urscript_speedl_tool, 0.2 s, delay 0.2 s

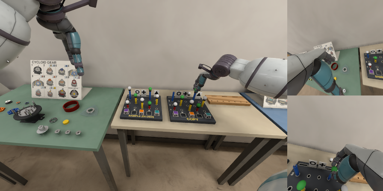R 369 398 668, -20 98 8, 33 -1 94, 16, tips 21 40 153, 33 77 155, 9 76 155. L -249 144 419, 0 100 0, 50 0 -86, 119, tips 22 14 152, 30 -130 154, 6 -130 154. Base. Camera 1352, 0 56 83, 100 0 0

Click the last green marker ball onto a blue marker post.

speedl(in_tool([-0.002, 0.000, 0.012, 0.00, 0.00, 0.00]), a=5) # right
rq_move(252) # right
set_thumb([-0.001, 0.012, -0.002]) # right
set_index([0.002, -0.005, -0.004]) # right
set_middle([0.000, 0.000, 0.000]) # right
speedl(in_tool([0.000, 0.000, 0.000, 0.00, 0.00, 0.00]), a=5) # left
rq_move(0) # left
set_thumb([0.000, 0.000, 0.000]) # left
set_index([0.000, 0.000, 0.000]) # left
set_middle([0.000, 0.000, 0.000]) # left
set_base([0.000, 0.000, 0.00])
